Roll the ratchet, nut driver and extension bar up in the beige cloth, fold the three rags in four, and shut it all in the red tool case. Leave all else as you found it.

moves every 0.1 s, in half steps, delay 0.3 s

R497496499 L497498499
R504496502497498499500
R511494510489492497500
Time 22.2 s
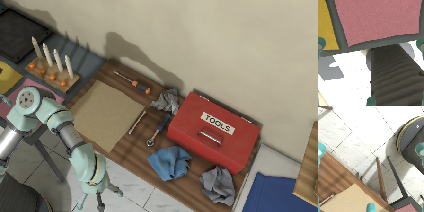C558 R470755314500600500402500520142t500418647i571541647m429541647e422695364 L344773413500600500598500480142t500582647i571459647m429459647e273713410

R524490521481486495500
R538486533473480493500
R547484540467476492500
R551484542463474489500
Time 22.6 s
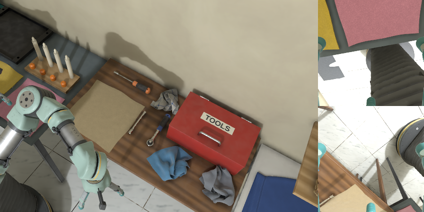C558 R472755315501600495401502516142t500418647i571541647m429541647e421698366 L344773413500600500598500480142t500582647i571459647m429459647e273713410

R551484542462474490500
R550484540462474490500 L498496497
R550484540463474492500
R550484540463474489500
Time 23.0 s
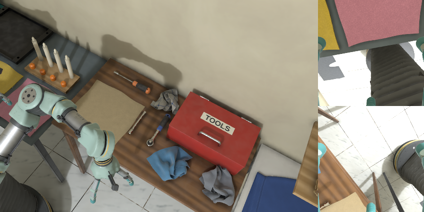C558 R481753322509596475400509500142t500418647i571541647m429541647e418707374 L344774413500600500598500480142t500582647i571459647m429459647e273713410

R550484540463474489500
R550484540463474489500
R548484541463474492500
R548486541462474490500
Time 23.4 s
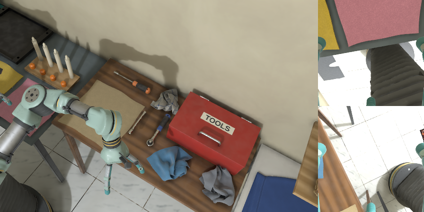C558 R491750329519588456402512482142t500418647i571541647m429541647e417717379 L344773413500600500598500480142t500582647i571459647m429459647e273712410

R550486540463474489500
R550486540463474489500
R548484539464474491500
R548486539463474492500
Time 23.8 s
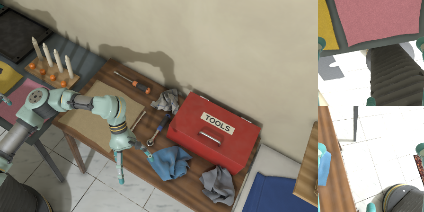C558 R500748336531574441407511465142t500418647i571541647m429541647e416727381 L344773413500600500598500480142t500582647i571459647m429459647e273712410

R548486539462472490500
R548486539462472490500
R548486539463474489500
R549484536463474489500
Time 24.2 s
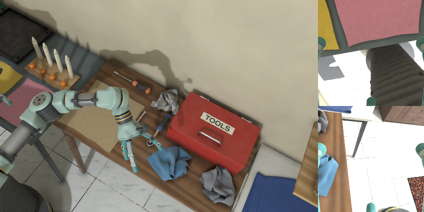C558 R509745343545558432414506449142t500418647i571541647m429541647e417735382 L344773413500600500598500480142t500582647i571459647m429459647e273712410

R549486536463474489500
R549486536463472492500
R548486539463472492500
R547486537463474492500
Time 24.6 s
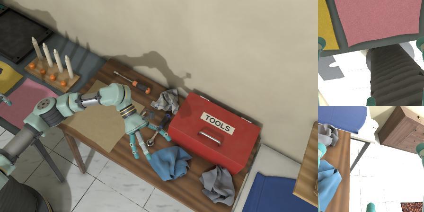C558 R519743350559539429424498436142t500418647i571541647m429541647e419744381 L344773413500600500598500480142t500582647i571459647m429459647e273712410

R549486536463474489500
R549484536463474489500
R549486536463472489500
R549486536462472490500
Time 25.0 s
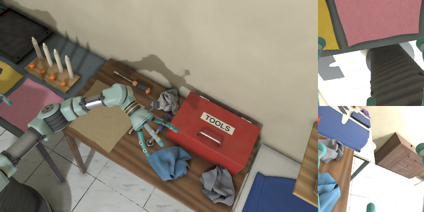C558 R528740357571521432434485426142t500418647i571541647m429541647e422750379 L344773413500600500598500480142t500582647i571459647m429459647e273712410

R549486536462472490500
R549484536462474490500
R545484534464474491500
R543486530464472491500
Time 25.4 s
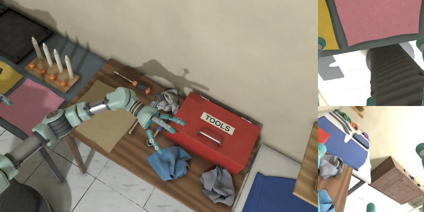C558 R538738364582502442445471421142t500418647i571541647m429541647e425757376 L344773413500600500598500480142t500582647i571459647m429459647e273712410

R532490523467468492500
R516492511470464492500
R501494502474462495500
R494494497475460494500
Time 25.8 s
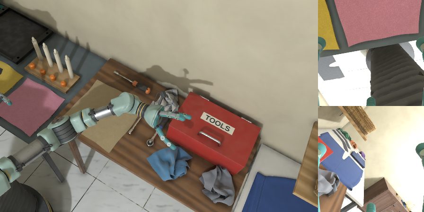C558 R546736370590486458456457421142t500418647i571541647m429541647e429762372 L344773413500600500598500480142t500582647i571459647m429459647e273712410

R491494493477460493500
R491494493477460493500
R491494493475460494500e482430529
R492496498475460494500e498434515
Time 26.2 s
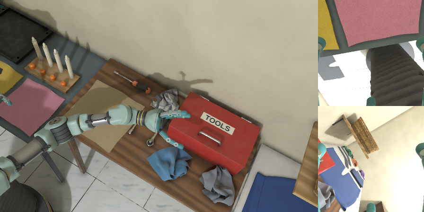C558 R547735371596479482473446420142t500418647i571541647m429541647e422765376 L344773413500600500598500480142t500582647i571459647m429459647e273712410

R492498498475460494500
R493498500475458494500
R494496497475458494500
R495496496476458495500e539490475
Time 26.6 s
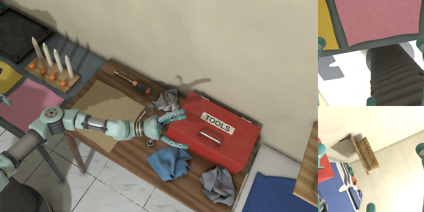C558 R546735371596474508489436424142t500418647i571541647m429541647e420753380 L344773413500600500598500480142t500582647i571459647m429459647e273712410

R495498496482468497500
R496496498487480498500
R497496499495492499500
hold
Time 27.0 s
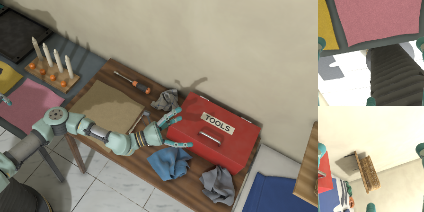C558 R545735372591474533504426433142t500418647i571541647m429541647e426751376 L344773413500600500598500480142t500582647i571459647m429459647e273712410

hold
R496496498
hold
hold
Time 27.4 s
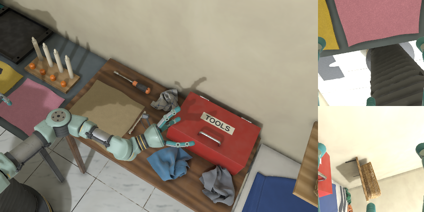C558 R545735372589474537506425435142t500418647i571541647m429541647e427751375 L344773413500600500598500480142t500582647i571459647m429459647e273712410

Re501536495
Re499572487
Re505594476
Re505596469
Re510592462
Re512590453
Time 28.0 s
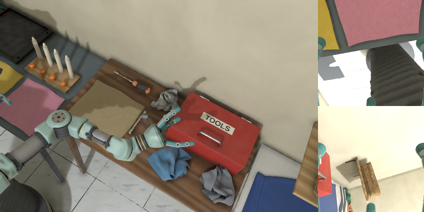C558 R545736372589475537506424435142t500418647i571541647m429541647e427760374 L344773413500600500598500480142t500582647i571459647m429459647e273712410

R496494498e514580450
Re516576444
Re518568440
Re521562437
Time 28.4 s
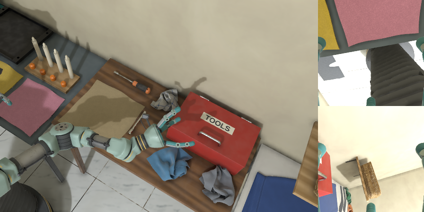C558 R545736372589475537506425435142t500418647i571541647m429541647e429775367 L344773413500600500598500480142t500582647i571459647m429459647e273712410

R497496499499498498500e524554435
R496496498494488497500e533546422
R496496498485476495500
R495494496478464494500
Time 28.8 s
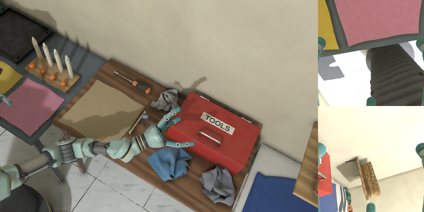C558 R545735372589475537506425435142t500418647i571541647m429541647e432785356 L344773413500600500598500480142t500582647i571459647m429459647e273712410

R495496496476460495500
R495494496475458494500
R495494496475460494500
R495494496475460494500
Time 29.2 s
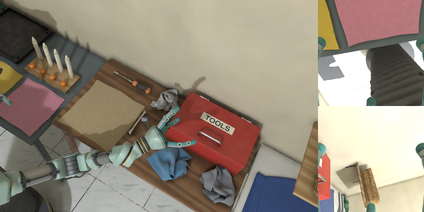C558 R545736372583477551513419443142t500418647i571541647m429541647e441790340 L344773413500600500598500480142t500582647i571459647m429459647e273712410

R496494498476460495500
R496494498476458495500
R496494498475458494500
R496494498477458493500
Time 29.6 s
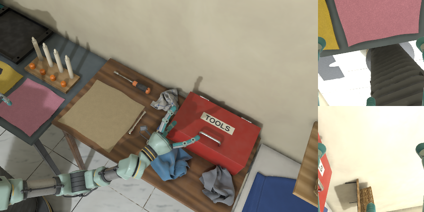C558 R544736373567483572522411459142t500418647i571541647m429541647e450787323 L344773413500600500598500480142t500582647i571459647m429459647e273712410

R496494498477460493500
R495492499478460494500
R492492498475460494500
R477496500476462491500
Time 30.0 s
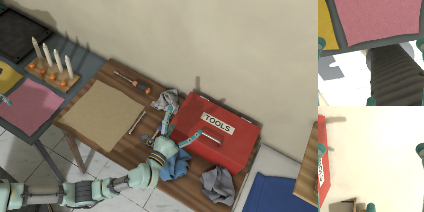C558 R544736373547493588526406478142t500418647i571541647m429541647e458775313 L344773413500600500598500480142t500582647i571459647m429459647e273713410

R456502505475466485500
R432510515474470480500
R415514522474472476500e496520505
R405516524473472474500
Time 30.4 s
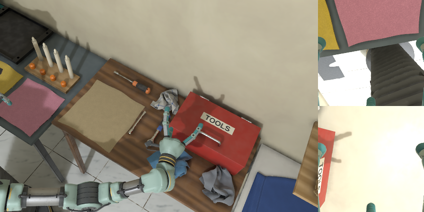C558 R541736374525504597525403498142t500418647i571541647m429541647e462761308 L344773413500600500598500480142t500582647i571459647m429459647e273712410

R401516526474472471500
R401516526474472471500
R401516526475472473500
R400516524475472473500
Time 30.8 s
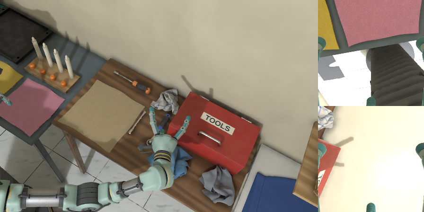C558 R527739378510517598509402516142t500418647i571541647m429541647e461765308 L344773413500600500598500480142t500582647i571459647m429459647e273713410

R401516526475472473500
R401516526474472471500
R401516526475472473500e500502496
R401516526475470473500e501496497
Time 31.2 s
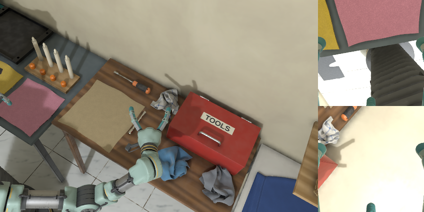C558 R510743382499531595489406531142t500418647i571541647m429541647e460769306 L344773413500600500598500480142t500582647i571459647m429459647e273713410

R401516526475470473500e503490498
R401516526474472471500e507480496
R401516526474472471500e507476496
R401516526474472471500e509468499
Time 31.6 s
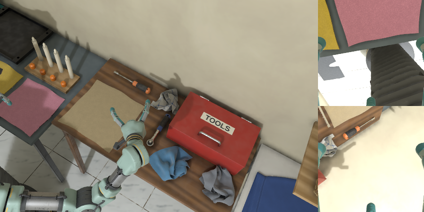C558 R493747387490546588468415541142t500418647i571541647m429541647e461769305 L344773413500600500598500480142t500582647i571459647m429459647e273713410

R401514526475472473500e510460506
R400516527475472473500e510458513
R400516527475472473500
R401516526475472473500
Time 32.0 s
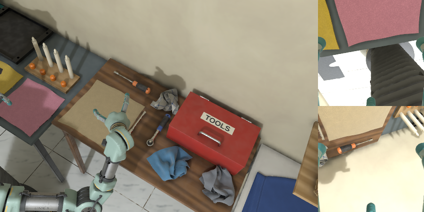C558 R477751392486562577447429547142t500418647i571541647m429541647e462764304 L344773413500600500598500480142t500582647i571459647m429459647e273713410

R401516526475472473500
R401518526475472473500
R400518527475472473500e491490587
R400518527475472473500
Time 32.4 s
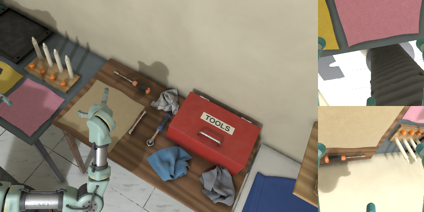C558 R460754396486576564429447547142t500418647i571541647m429541647e463756308 L344773413500600500598500480142t500582647i571459647m429459647e273713410

R401516529475474473500
R401516529475474473500
R400516527475474473500
R398516528476472472500
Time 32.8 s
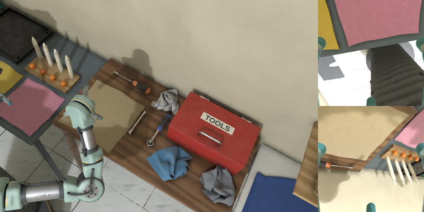C558 R441759401491587548413469539142t500418647i571541647m429541647e462753322 L344773413500600500598500480142t500582647i571459647m429459647e273712410

R401516526476472472500e466450592
R414514523479476476500e467446578 Le503504501
R433510516482482481500e472450558
R458506508488490488500e480468537
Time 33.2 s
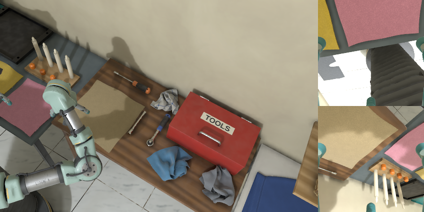C558 R426762405498594535405487529142t500418647i571541647m429541647e457746338 L344773413500600500598500480142t500582647i571459647m429459647e273712410

hold
hold
hold
hold
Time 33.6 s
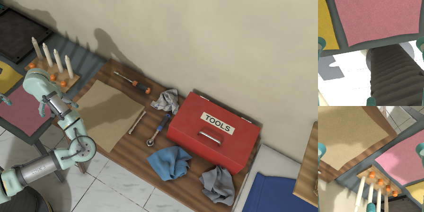C558 R416764408506597526402501520142t500418647i571541647m429541647e453739346 L344773413500600500598500480142t500582647i571459647m429459647e273713410

hold
hold
R495496499
R494494497
hold
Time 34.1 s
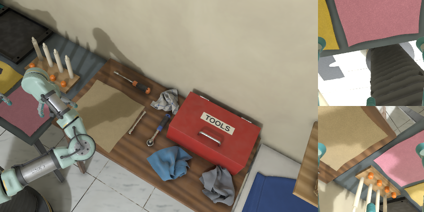C558 R416764408506597525402500520142t500418647i571541647m429541647e453739346 L344773413500600500598500480142t500582647i571459647m429459647e273713410

hold
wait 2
B501496498
B502488492
B504477485
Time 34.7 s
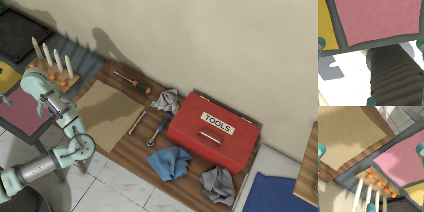C558 R415764408506597525402500520142t500418647i571541647m429541647e453738346 L344773413500600500598500480142t500582647i571459647m429459647e273713410

B505466478
B506456472
B507447467
B508441463
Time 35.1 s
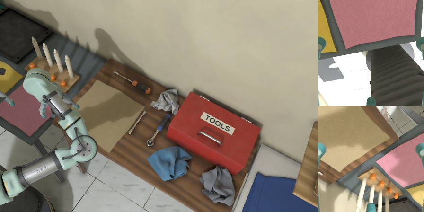C558 R423764405507597525403501523142t500418647i571541647m429541647e463738341 L352773412500600500597500478142t500582647i571459647m429459647e286713411

B509437460
B509435459
B509435459
B508437460
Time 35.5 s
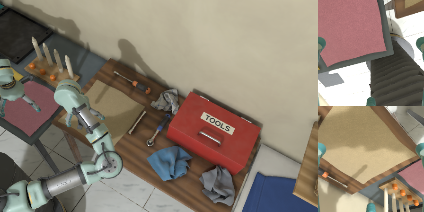C558 R456764393509597524405501532142t500418647i571541647m429541647e490738324 L385773406500600500595500468142t500582647i571459647m429459647e320713412

B508442463
B507448467
B506456472
B505466478
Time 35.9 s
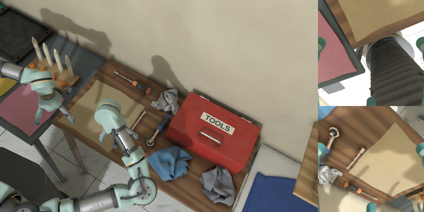C558 R492764374511597523410500543142t500418647i571541647m429541647e517738302 L424773396499600500591500458142t500582647i571459647m429459647e358713409

B504477485
B502488492
B504496498
B512497501
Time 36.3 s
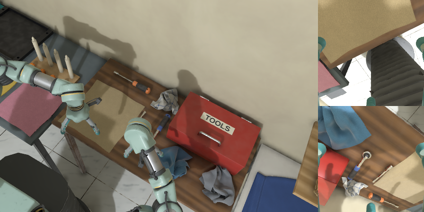C558 R514764359513597522413500549142t500418647i571541647m429541647e531738288 L447773386499600500587501451142t500582647i571459647m429459647e380713405

B524494501
B535490500
B544488500
B549486500
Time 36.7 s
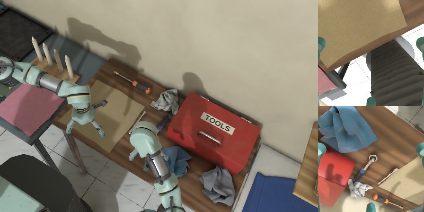C558 R516763360514596523413501550142t500418647i571541647m429541647e535738291 L450773387500600500587500450142t500582647i571459647m429459647e385713408

B550486500
B549487500
B544488501
R494494497 B537490501
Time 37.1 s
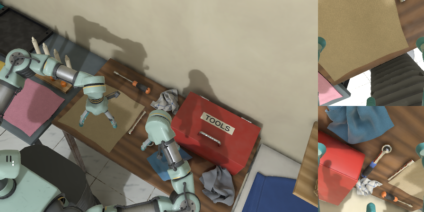C558 R532765374513597522413500550142t500418647i571541647m429541647e549738304 L466774401499600500587500450142t500582647i571459647m429459647e399713422

B527493500
B517496500
L492496495
hold
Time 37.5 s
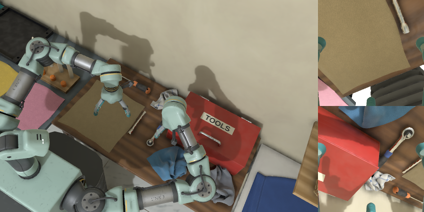C558 R544764386513597522413500550142t500418647i571541647m429541647e561738316 L477774414500600500587500451142t500582647i571459647m429459647e410713433

hold
hold
hold
hold
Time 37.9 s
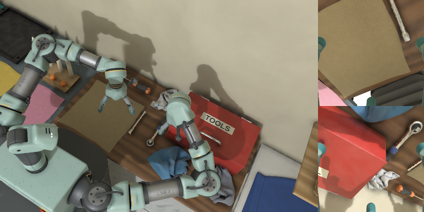C558 R545764388513597522413500550142t500418647i571541647m429541647e562738317 L479773415500600500587500450142t500582647i571459647m429459647e411713435

hold
hold
R495496499t500503500i497498500m503498500 L495496503502496499500t500497500i497502500m503502500
R491498501t500512500i490494500m510494500 L493496511502492499500t500488500i490506500m510506500
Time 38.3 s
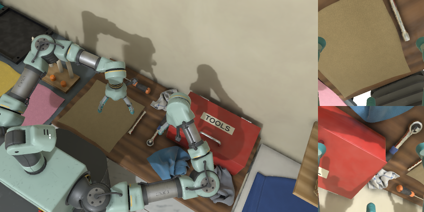C558 R546764388513597522413500550142t500418647i571541647m429541647e562738317 L479774416500600500587500451142t500582647i571459647m429459647e411713434

R485500502498500501500i490494500m510494500 L490494522501486497500t500488500i490506500m510506500
R479500503497500502500t500510499i491495499m509495499 L486490531502480496500t500490500i491505500m509505500
R473500505497500502500t500507500i491495500m509495500 L483488542503472494500t500494500i490505500m510505500
R470500504497500502500t500505500i490495500m510494500 L480486549503468494500t500495500i490505500m510505500
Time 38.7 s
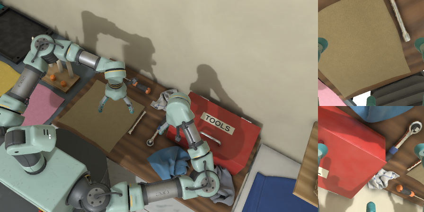C558 R545764388513597522413500550131t500426647i564537647m436537647e562738318 L479773416500600501588500453132t500574647i564463647m436463647e410713435

R468502505497500502500t500505500i490494500m510494500 L478486553503464494500t500495500i491506500m509506500
R468502505497500502500t500506500i490494500m510494500 L478486553506464494500t500494500i491506500m509506500
R468504505495500503500t500508500i490494500m510494500 L479486554506464494500t500493500i490506500m510506500
R468502505t500508500i490494500m510494500 L479486554506466494500t500492500i490506500m510505500
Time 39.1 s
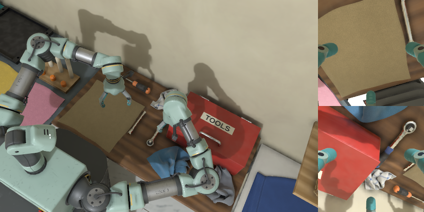C558 R541765389512597520413500550108t500435647i552530647m448530647e561737320 L476772424503600502595498468108t500565647i552469647m448469647e404713437

R468502505495502503500t500509500i490494500m510494500 L479486554503464494500t500491500i492505500m508505500
R466502506t500509500i490494500m510494500 L478488553505464492500t500491500i496502500m504502500
R466502506495500503500t500509500i489494500m511494500 L478486553505464492500t500492500i497501500m503502500
R468502505t500511500i495497500m505498500 L478486553506464494500
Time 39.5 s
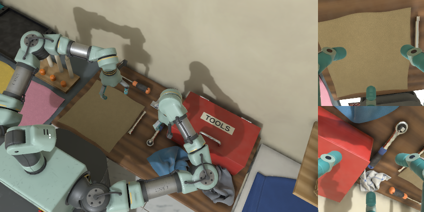C558 R536766390510598518413500550083t500445647i540523647m460523647e560735324 L473770434506600506599495489085t500556647i541476647m459476647e399712438

R468502505495500503500t500512500i495497500m505497500 L479486554506464494500t500495499i490506498m510506498
R468504505t500512500 L480486553506466494500t500497500i499501500m501500500
R470504504497500502500t500502499i494497498m506496498 L481488551503466494500t500494499i495503499m505503499
R474508504497500502500t500509497i485491495m515491495 L483490550503466494500t500498500i504498500m496498500
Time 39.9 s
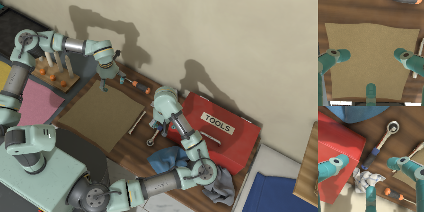C558 R530767391509598515413500550060t500457647i531518647m469518647e559734327 L470768443508599510599491510073t500547647i537478647m463478647e394712439

R479514503497500502500t500503499i497498499m503499499 L485494546502466492500i503498500m497498500
R485520502497500502500t500509499i493496498m507496498e498526515 L488498542502468492500
R491528501t500500502i508505503m492505503 L490502538502470492500
R495530499498500501500i507504502m493504502 L492506537502472492500
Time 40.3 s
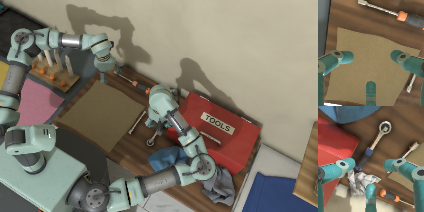C558 R526768392508599513414500550038t500467645i521512644m479512644e558733330 L467766452509599514594487530065t500542646i534480646m466480646e391712440

R497532499498500501500t500497501 L495508535504472491500
R497532499498500501500 L495506535502472492500
R497532499498500501500 L495506535502472492500
R496532498498500501500 L494506536501472490500
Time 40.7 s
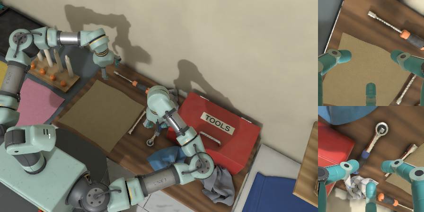C558 R524773392507599511414500550044t500469647i526515646m474515646e558738331 L466767460511598517587482547069t500543646i537479646m463479646e389715441

R497532499498500501500 L494508534501472490500
R497532499 L494506536501472490500
R497532499498500501500 L495506535502472492500
R496532498 L495506535502472492500
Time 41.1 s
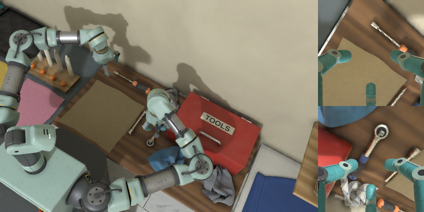C558 R524779392506599510414500550048t500468646i527516646m472516646e558743331 L465769466513597520577478560069t500543646i537479646m463479646e388717442

R497532499498500501500 L494508534502472492500
R497532499 L494506534502474492500
R497530499498500501500 L493506532502476492500
R496526498 L496504528502478492500
